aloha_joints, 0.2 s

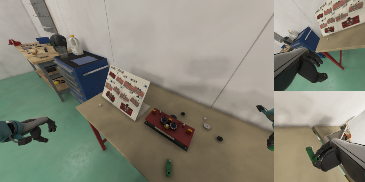R joints -44 77 37 99 47 -97 118, 262 -662 124, 0 0 -100, -44 -90 0, 10, tips 15 35 124, 24 59 125, 6 60 125. L joints 69 89 -79 129 50 -54 54, 407 371 165, 0 1 -100, -100 0 0, 33, tips 16 -23 125, 24 -70 126, 7 -70 126. Torso joints 379. Base. Camera 130 -10 599, 79 -9 -61, -11 -99 0
[1.196, 1.553, -1.378, 2.253, 0.881, -0.934, 0.936, 0.34, 0.016, -0.023, 0.125, 0.024, -0.070, 0.126, 0.007, -0.070, 0.126, -0.770, 1.338, 0.643, 1.727, 0.814, -1.693, 2.062, 0.11, 0.015, 0.035, 0.124, 0.024, 0.059, 0.125, 0.006, 0.060, 0.125, 0.379, 0.000, 0.000, 0.000]

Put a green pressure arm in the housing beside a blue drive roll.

[1.195, 1.554, -1.379, 2.253, 0.881, -0.933, 0.935, 0.34, 0.015, -0.023, 0.125, 0.024, -0.070, 0.126, 0.007, -0.071, 0.126, -0.744, 1.489, 0.488, 1.667, 0.895, -1.541, 2.082, 0.00, 0.018, 0.049, 0.119, 0.022, 0.048, 0.121, 0.006, 0.054, 0.123, 0.379, 0.000, 0.000, 0.000]
